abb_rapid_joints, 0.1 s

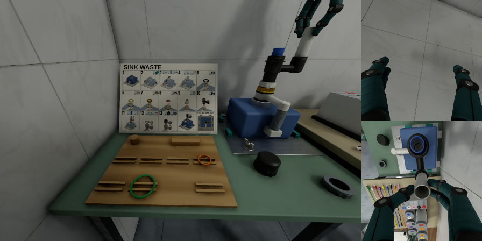R joints 73 97 -37 63 92 -110 16, 421 -629 352, -1 -1 -100, 88 -48 0, 23, tips 0 -21 145, 12 19 146, -12 19 146. L joints 163 -18 43 59 98 103 -166, 357 34 901, 91 40 -10, 0 -23 -97, 126, tips 0 75 145, 12 -74 147, -12 -74 147. Torso joints 450. Base. Head -27 29. Camera 186 -41 285, 78 -40 -48, -46 -89 0
T_ROB_R: MoveAbsJ [72.8,97.3,-37.4,62.7,91.7,-109.6,16.2], vmax, fine, tool0;
T_ROB_R: g_MoveTo 23.2;
T_ROB_R: Set_thumb [0.0,-21.4,144.8];
T_ROB_R: Set_index [11.5,18.9,146.4];
T_ROB_R: Set_middle [-11.5,19.0,146.3];
T_ROB_L: MoveAbsJ [163.4,-17.6,43.0,59.4,98.0,103.4,-166.4], vmax, fine, tool0;
T_ROB_L: g_MoveTo 126.1;
T_ROB_L: Set_thumb [0.0,75.1,145.4];
T_ROB_L: Set_index [11.5,-74.1,146.5];
T_ROB_L: Set_middle [-11.5,-74.1,146.5];
Set_torso [449.6];
Set_base [0.0,0.0,0.0];
Set_head [-27.2,28.5];

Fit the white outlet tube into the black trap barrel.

T_ROB_R: MoveAbsJ [71.5,97.6,-37.4,63.3,92.6,-108.5,16.5], vmax, fine, tool0;
T_ROB_R: g_MoveTo 8.4;
T_ROB_R: Set_thumb [0.0,-9.4,140.9];
T_ROB_R: Set_index [11.5,9.8,143.5];
T_ROB_R: Set_middle [-11.5,9.7,143.3];
Set_base [-0.2,-0.1,0.0];
